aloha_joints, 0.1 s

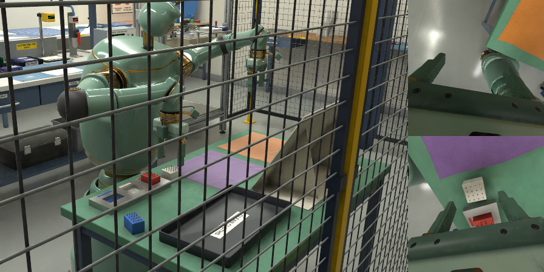R joints 116 69 -95 135 131 -110 27, 405 -270 72, 0 0 -100, 96 -27 0, 81. L joints 163 80 -126 119 155 -130 86, 414 392 176, 0 0 -100, 0 -100 0, 110. Torso joints 178. Base. Camera 1129 -1452 615, -43 84 -32, 88 47 3
[2.844, 1.391, -2.193, 2.084, 2.698, -2.260, 1.493, 1.00, 2.027, 1.196, -1.657, 2.351, 2.282, -1.920, 0.472, 0.74, 0.178, 0.000, 0.000, 0.000]

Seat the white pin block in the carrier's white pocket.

[2.843, 1.391, -2.193, 2.084, 2.697, -2.259, 1.492, 1.00, 2.010, 1.192, -1.660, 2.351, 2.259, -1.907, 0.469, 0.70, 0.178, 0.000, 0.000, 0.000]
